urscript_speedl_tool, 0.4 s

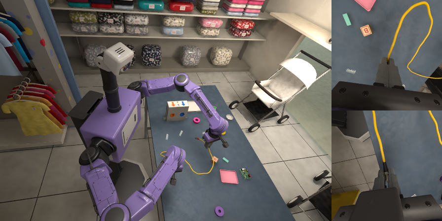R 115 886 360, 1 100 0, 99 -1 16, 10. L 344 856 533, 1 100 0, -92 1 -39, 4. Base. Camera 1050, 8 73 68, 99 -10 0

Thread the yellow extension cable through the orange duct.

speedl(in_tool([-0.004, 0.030, -0.193, 0.01, -0.01, 0.12]), a=5) # right
rq_move(255) # right
speedl(in_tool([-0.134, -0.017, -0.188, -0.01, 0.00, -0.27]), a=5) # left
rq_move(255) # left
set_base([0.000, 0.000, 0.000])
